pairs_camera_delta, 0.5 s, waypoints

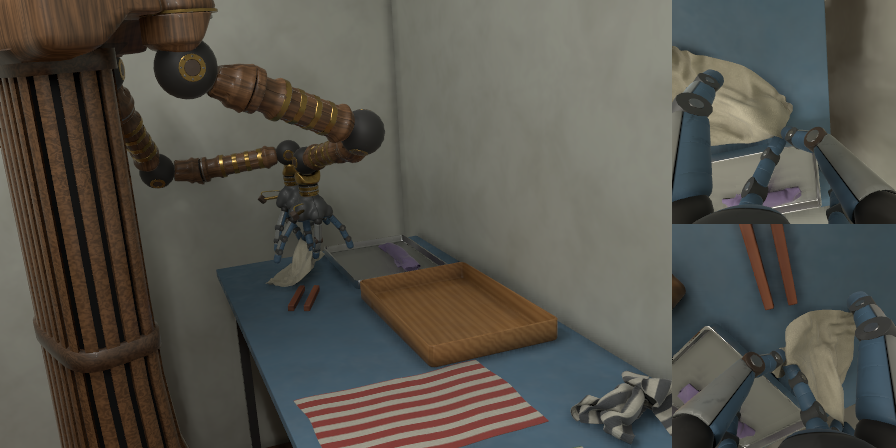R -66 84 2097, 8 96 26, -38 -21 90, 0, tips 0 -9 181, 119 0 176, 0 10 181, -118 0 176. L -113 37 2283, 14 94 32, -76 -11 64, 0, tips 0 8 179, 115 0 177, -1 -10 181, -129 0 171. Base. Camera 725, -8 -96 -26

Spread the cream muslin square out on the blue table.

R: position x=+22 y=-43 z=-7 rotation rx=-0.1 ry=+0.0 rz=+0.0 thumb thumb_x=+0 thumb_y=+11 thumb_z=-6 index index_x=+0 index_y=+0 index_z=+0 middle middle_x=+0 middle_y=-12 middle_z=-7 ring ring_x=+0 ring_y=+0 ring_z=+0 | L: position x=+22 y=-43 z=-8 rotation rx=+3.3 ry=+0.5 rz=-3.1 thumb thumb_x=+0 thumb_y=-15 thumb_z=-9 index index_x=+1 index_y=+0 index_z=+0 middle middle_x=+0 middle_y=+23 middle_z=-14 ring ring_x=+0 ring_y=+0 ring_z=+0 | base forward=+0 left=+0 turn_left=+0.0
